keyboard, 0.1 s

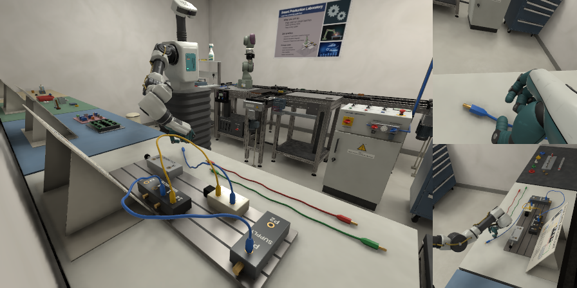R -146 333 813, -3 97 22, 98 -2 20, 12, tips 17 28 106, 17 66 108, 6 43 74, -10 40 66, -21 39 60. Base. Camera 385, 0 38 92, 100 0 0

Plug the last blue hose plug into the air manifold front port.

> a1 f3 w4 q1
